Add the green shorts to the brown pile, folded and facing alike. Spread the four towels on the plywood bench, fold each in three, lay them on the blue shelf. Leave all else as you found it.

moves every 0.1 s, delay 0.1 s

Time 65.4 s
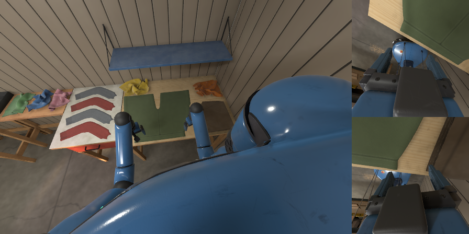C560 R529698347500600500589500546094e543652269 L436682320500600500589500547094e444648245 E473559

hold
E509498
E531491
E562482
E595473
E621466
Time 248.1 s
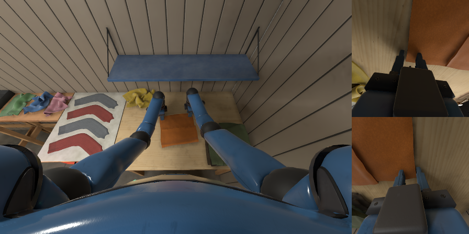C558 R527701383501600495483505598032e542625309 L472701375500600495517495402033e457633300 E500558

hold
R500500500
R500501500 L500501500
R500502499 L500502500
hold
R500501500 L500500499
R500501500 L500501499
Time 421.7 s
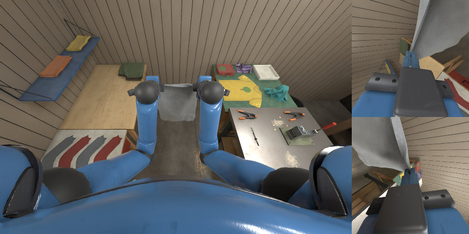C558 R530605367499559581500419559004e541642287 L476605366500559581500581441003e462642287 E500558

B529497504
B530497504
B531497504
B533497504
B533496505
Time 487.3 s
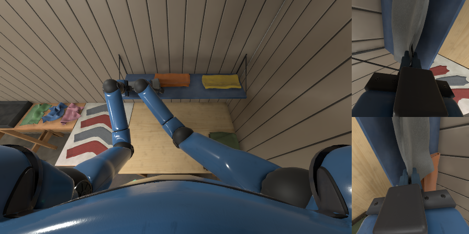C558 R458645397499574567500433574011e509620299 L421645397500574567501567426009e437640290 E500558

L500500500
R500500500
hold
L500499499
hold
L500500499
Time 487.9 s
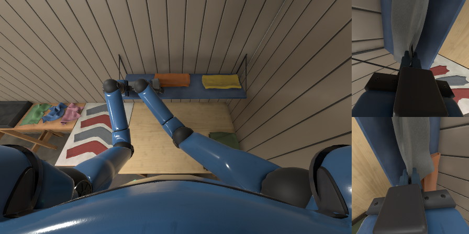C558 R458645397499574567500433574011e509620299 L421645397500574567501567426009e437640289 E500558

hold
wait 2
R500499499500500500509 L500499500499500500510
R500498499500500500510 L500498500499501500511
R500498499500500499509
R500498500500500499519 L500498499500500500518
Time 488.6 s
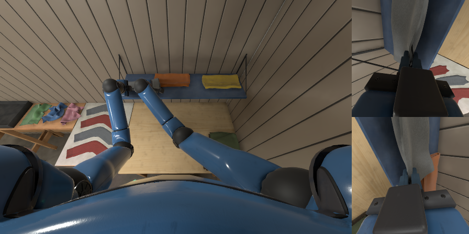C558 R458644397500574567499433574011e509620299 L421644397500574567500567426020e436640290 E500558

R500498499
L501498500
hold
R500499500
hold
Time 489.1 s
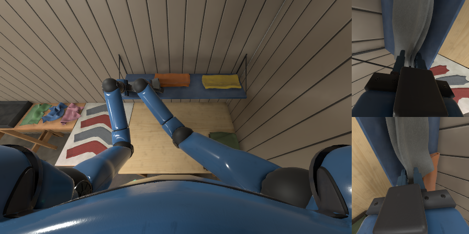C558 R458644397500574567499433574020e509619299 L421644397500574567500567426030e436640290 E500558

hold
hold
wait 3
R501499499
hold
hold
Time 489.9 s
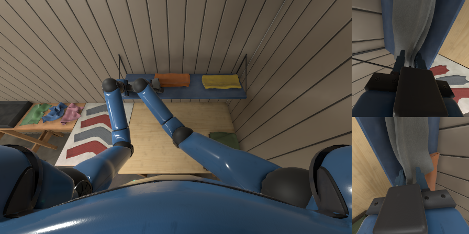C558 R458644397500574567499433574030e509620299 L421644397500574567500567426030e437640290 E500558

hold
R500500495496500501500 L500500494496500501500
R499501488493500501500 L499501487492500501500
R500501479492500500500 L500501479491500500500
R500501472491500500500 L500500472492499500500
R501499470494500500500 L500499470495499500500
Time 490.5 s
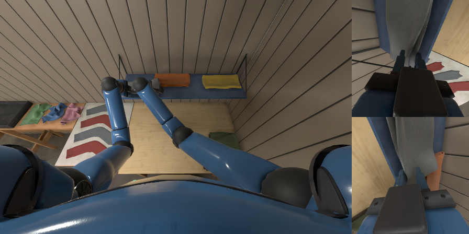C558 R458644388499582558500442582030e509621297 L421644388499582557500557418030e437640289 E500558

R503497470 L500497471
R507495472500500500500 L501495472
R511493475501500500503 L502493474501501500503
R515494478 L504494478
R519496480501501500500 L505496480501500500500
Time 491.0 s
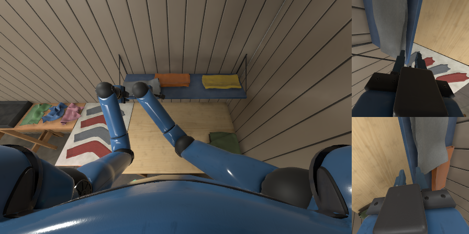C558 R462642375499582557499443582030e513630289 L422642375499582557500557418031e438645281 E500558

R521499482 L506499482
R522501482 L507501483
R524502483499500499500 L508503483499500500500
R524504484 L508504483498500500500
R524505484499500500500 L508503484
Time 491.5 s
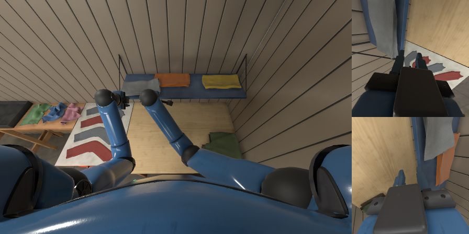C558 R474642365500582557500443582033e521638282 L425642365499582557500557418033e440648273 E500558

R524504484498500500500 L509504484499500500500
R524504485 L509505484498500500500
R524505485499500500500 L508505484
R523505484498500500500 L508505484498500500500
R523505484 L509505485
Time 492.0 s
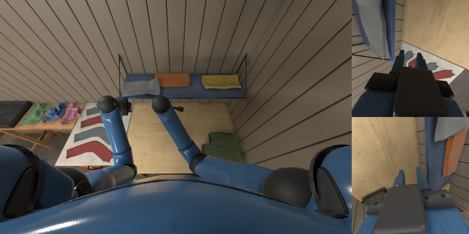C558 R488645356499584555500445584033e530644275 L430645355499584555500555416033e443650265 E500558

R524505485 L509505485499500499500
R523505485499501500500 L508504485499500499500
R519504488498501500500 L506503488499500500500
R513503492 L505503491
R506501496 L503502495499500500500
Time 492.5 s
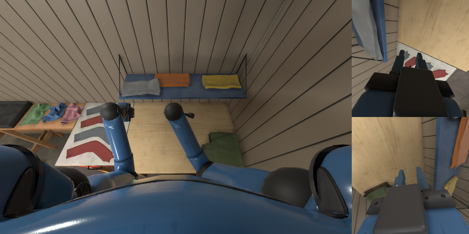C558 R499647349499585553500447585033e537648269 L434647349499585553500553415033e444651259 E500558

hold
R500500500 L499500501
hold
hold
hold
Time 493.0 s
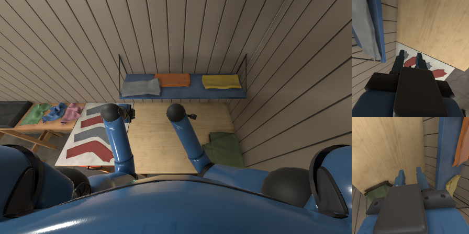C558 R500647348499585553500447585033e538648268 L435648348499585553500553415033e445651258 E500558

R507503497499498499500 L501503496499498499500
R516508493498497498500 L502508493498495498500
R526512489497496498500 L503512489497492496500
R532515486496495498500 L504515486496489495500
R535516485496494497500 L505516485496488495500
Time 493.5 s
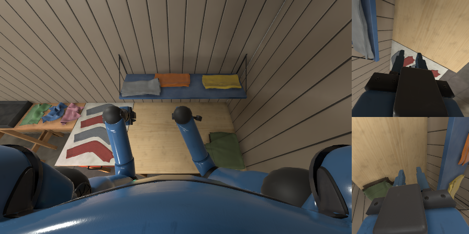C558 R510652344499587549493451587033e545650262 L436653344498587549513548414033e446652254 E500558

R535517485495494497500 L505516485496488495500
R534517486495494497500 L504516485496489494500
R534517486496494497500 L503517486496489494500
R534516486496494497500 L504517486495488494500
R534517485495494497500 L505517486495488495500
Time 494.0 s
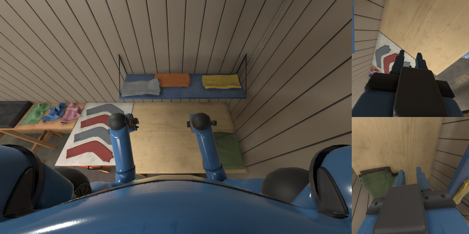C558 R529662336498591541480459589033e553652249 L438662336498591541538539416033e447652245 E500558

R535517485495495497500 L504516485496489495500
R535516486496495496500 L504516485496489495500
R534516486496494496500 L504516485496488494500
R533516486496494497500 L504516486496488494500
R527513488497496498500 L503513489496491496500
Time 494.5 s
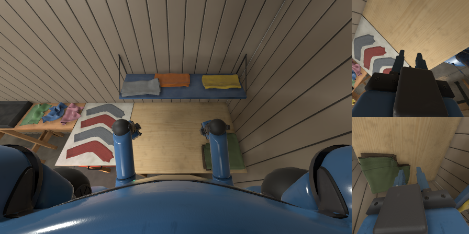C558 R550672328499594533467469589033e555652238 L441672327499595533561526425033e447652237 E500558

R519509492497497498500 L503509492497494497500
R510505496 L501504496
L500501499
hold
hold
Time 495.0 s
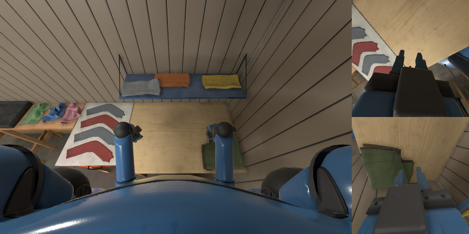C558 R554674326500595531465471589033e554652235 L441674325500595531564524427033e447652235 E500558

B500500501
B498502507
L500500500 B494505518
B489509532
B486513544
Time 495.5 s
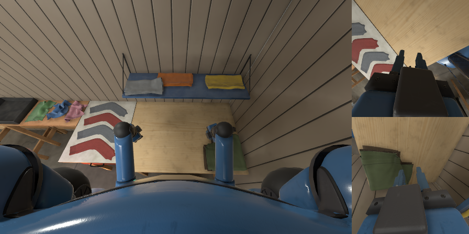C558 R553674326499595531465471589033e553652234 L441674325500595531564524427033e446652234 E500558

B482516554
B479518562
B477519569
B477520573
B476519573
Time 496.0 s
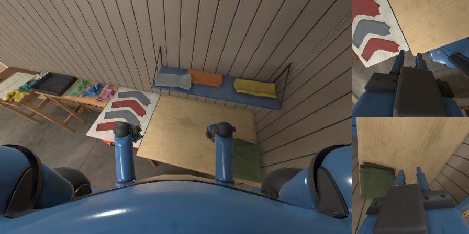C558 R554674326500595531465471589033e555652235 L441674325500595531564524427033e448652235 E500558

B477519571
B478518568
B480517562
B483515553
B487512541
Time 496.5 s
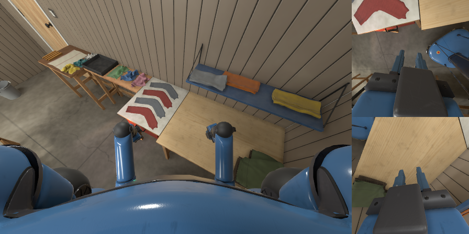C558 R554674326500595531465471589033e555652236 L442674326500595531564524427033e448652236 E500558

B491508530
B495504517
B499502507
B502502508
B505503517
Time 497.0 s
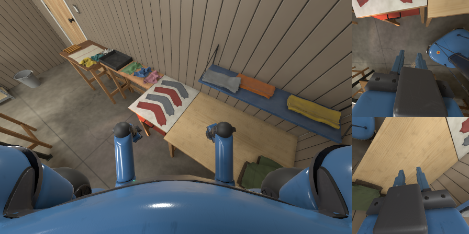C558 R553674326500595531465471589033e554652236 L441674326500595531564524427033e447652236 E500558

B507505527
B509507536
B511509544
B512511552
B514512560
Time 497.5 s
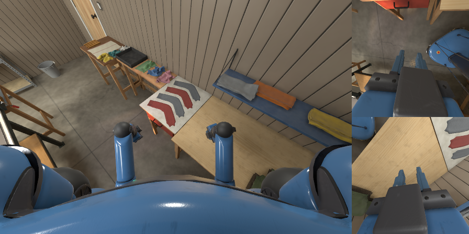C558 R554674326500595531465471589033e554652236 L441674326500595531564524427033e447652235 E500558

B515512566
B516513570
B517515575
B518516578
B518516579
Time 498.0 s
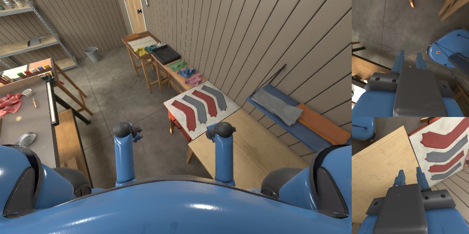C558 R553674326500595531465471589033e554652235 L441674325500595531564524427033e447652235 E500558

B518515579
B518515578
B518515575
B517514571
B515513567
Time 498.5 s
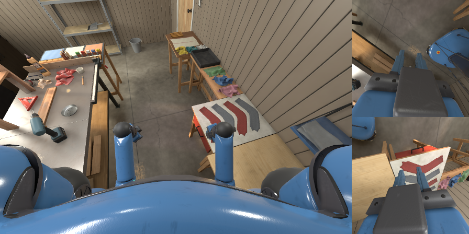C558 R554674326500595531465471589033e554652235 L441674325500595531564524427033e447652235 E500558

B514512561
B513511555
B511509547
B509507538
B507505529
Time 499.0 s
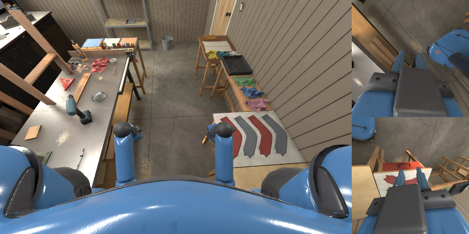C558 R554674326500595531465471589033e555652235 L441674325500595531564524427033e448652235 E500558

B505503520
B502502510
B501500502
B502500499
B504500500
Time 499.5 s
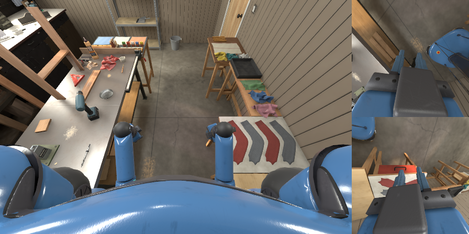C558 R553674326500595531465471589033e554652236 L441674326500595531564524427033e447652236 E500558

B505500500
B507500500
R500500501 B510500500
B512500500
B513499500
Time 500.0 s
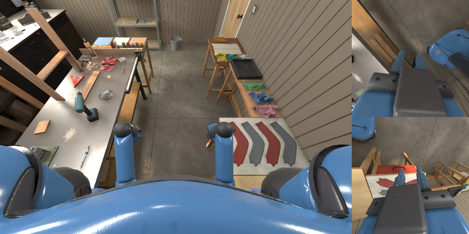C558 R554674326500595531465471589033e555652236 L441674326500595531564524427033e448652235 E500558

B514499500
B516500500
B518500500
B520499501
B521499501
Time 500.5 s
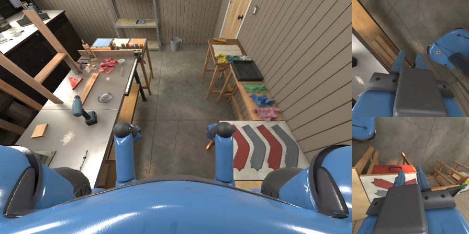C558 R554674326500595531465471589033e555652235 L441674326500595531564524427033e448652234 E500558

B523500500
B524500500
B526499500
B527499501
B529500501
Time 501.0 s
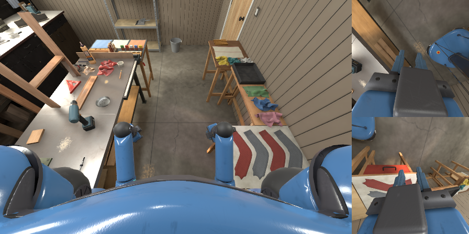C558 R554674326500595531465471589033e555652236 L441674326500595531564524427033e447652235 E500558

B530500500
B532499500
B533499501
B534499501
B535499500
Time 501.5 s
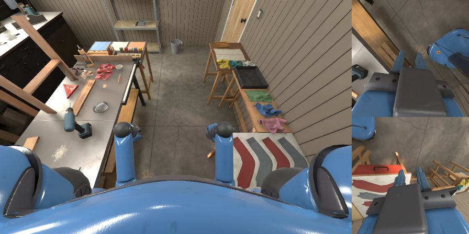C558 R554674326500595531465471589033e555652236 L441674326500595531564524427033e447652235 E500558

B536499500
B537499501
B538499501
B539499501
B540499501
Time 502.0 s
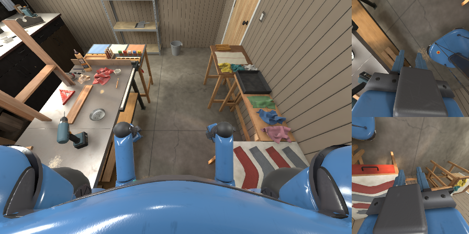C558 R554674326500595531465471589033e554652233 L441674326500595531564524427033e447652233 E500558

B541499501
B541499500
B542499500
B543500501
B543500501
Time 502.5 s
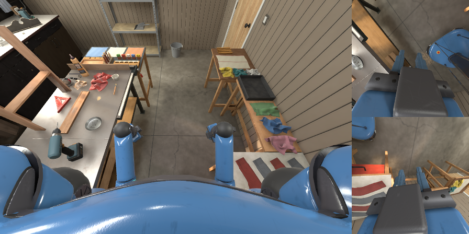C558 R554674326500595531465471589033e554652236 L441674326500595531564524427033e447652235 E500558

B543499501
B544498501
B544499501
B544499500
B544499500
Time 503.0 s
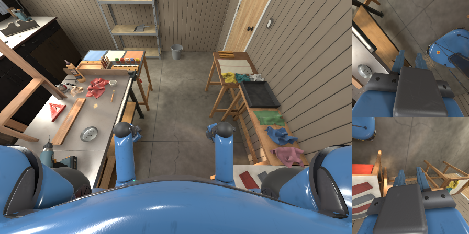C558 R554674326500595531465471589033e554652236 L441674326500595531564524427033e447652235 E500558

B544499501
B544499501
B544499501
B544499501
B543499501
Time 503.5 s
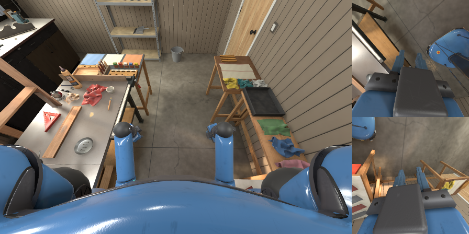C558 R554674326500595531465471589033e555652236 L441674325500595531564524427033e448652235 E500558

B543499500
B543499500
B542499501
B541499501
B541499501
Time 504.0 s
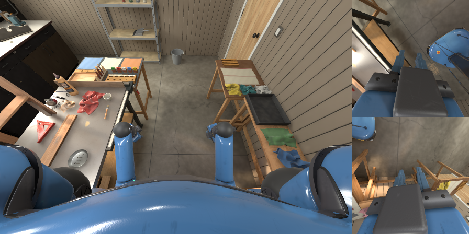C558 R554674326500595531465471589033e554652235 L441674325500595531564524427033e447652235 E500558

B540499501
B539500500
B538500500
B538499501
B537499501
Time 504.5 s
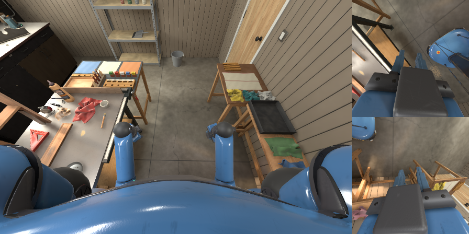C558 R554674326500595531465471589033e555652235 L441674325500595531564524427033e448652235 E500558

B535499501
B534499500
B533499500
B532499501
B530499501
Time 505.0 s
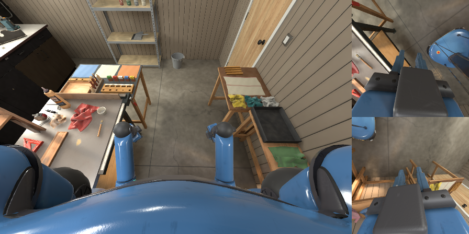C558 R554674326500595531465471589033e554652235 L441674325500595531564524427033e447652235 E500558

B529500500
B527500500
B526499501
B525499501
B523500500
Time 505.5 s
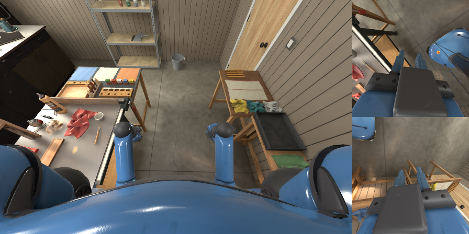C558 R554674326500595531465471589033e555652235 L441674325500595531564524427033e448652235 E500558

B521500500
B520499500
B519499500
B517500501
B515500501
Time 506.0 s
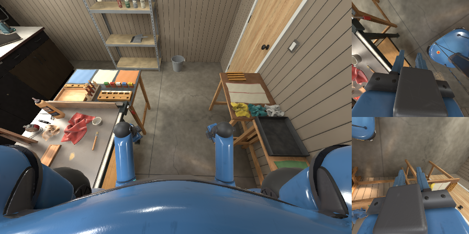C558 R554674326500595531465471589033e554652235 L441674325500595531564524427033e447652235 E500558

B513500500
B511500500
B509500500
B508499500
B506499500
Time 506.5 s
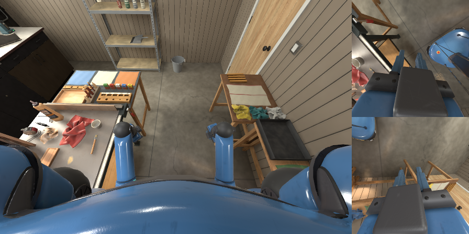C558 R554674326500595531465471589033e555652235 L441674325500595531564524427033e448652235 E500558

B504500500
hold
B501500501
B502499505
B506498512
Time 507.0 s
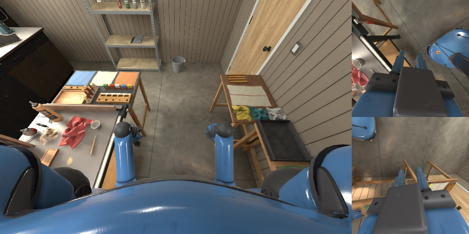C558 R554674326500595531465471589033e555652236 L441674326500595531564524427033e448652236 E500558

B509497518
B512496524
B515495530
B518494537
B520493542
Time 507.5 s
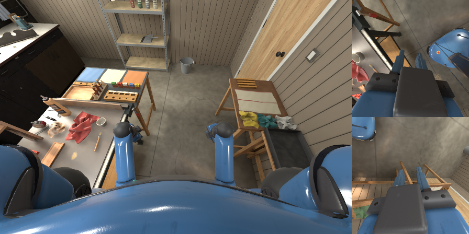C558 R554674326500595531465471589033e554652235 L441674325500595531564524427033e447652235 E500558

B522493548
B525492553
B528491557
B530491561
B532491566
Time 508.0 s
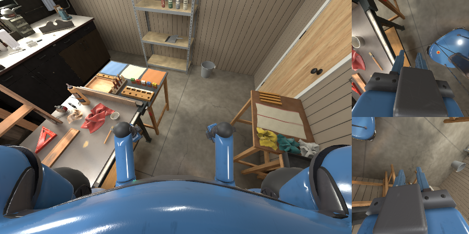C558 R553674326500595531465471589033e554652233 L441674326500595531564524427033e447652235 E500558

B534490571
B536489574
B537489576
B538489579
B538489580
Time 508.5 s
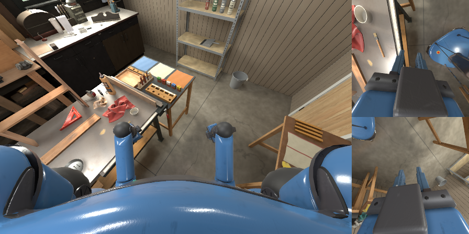C558 R554674326500595531465471589033e554652236 L441674326500595531564524427033e447652235 E500558

B540489582
B540488583
B540488583
B540488583
B540489582
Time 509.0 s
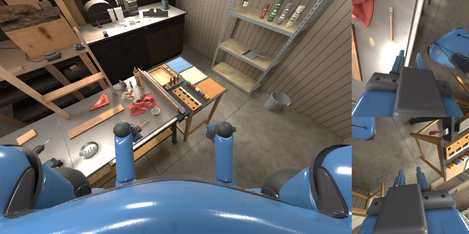C558 R553674326500595531465471589033e554652232 L441674325500595531564524427033e447652235 E500558

B540489582
B539489580
B538489578
B537489576
B535489573
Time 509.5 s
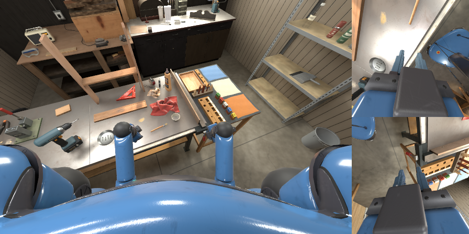C558 R554674326500595531465471589033e554652235 L441674325500595531564524427033e447652235 E500558

B533490569
B531491565
B529491561
B527491557
B525492552
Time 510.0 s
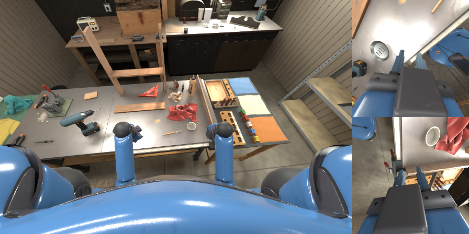C558 R554674326500595531465471589033e555652235 L441674325500595531564524427033e447652235 E500558

B522493546
B520494541
B517494535
B514495529
B511496523
